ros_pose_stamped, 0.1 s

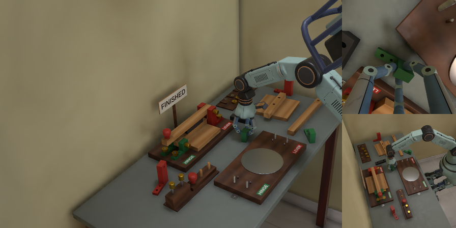R 580 62 44, 0 0 -100, -54 84 0, 20, tips 0 -15 146, 17 9 146, -17 10 146. Base. Camera -598 1171 1150, 73 -45 -52, -57 -82 -9
pose: {position: {x: 0.5804, y: 0.0619, z: 0.0442}, orientation: {x: 0.284, y: -0.959, z: 0.000, w: 0.003}}
gripper: {position: 0.0200}
thumb: {thumb_x: 0.0000, thumb_y: -0.0150, thumb_z: 0.1459}
index: {index_x: 0.0168, index_y: 0.0092, index_z: 0.1461}
middle: {middle_x: -0.0173, middle_y: 0.0095, middle_z: 0.1459}
base: {forward: 0.0000, left: 0.0000, turn_left: 0.000}

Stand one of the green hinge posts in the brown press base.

pose: {position: {x: 0.5804, y: 0.0618, z: 0.0443}, orientation: {x: 0.284, y: -0.959, z: 0.000, w: 0.002}}
gripper: {position: 0.0040}
thumb: {thumb_x: 0.0000, thumb_y: -0.0045, thumb_z: 0.1407}
index: {index_x: 0.0008, index_y: 0.0012, index_z: 0.1371}
middle: {middle_x: 0.0000, middle_y: -0.0002, middle_z: 0.1373}
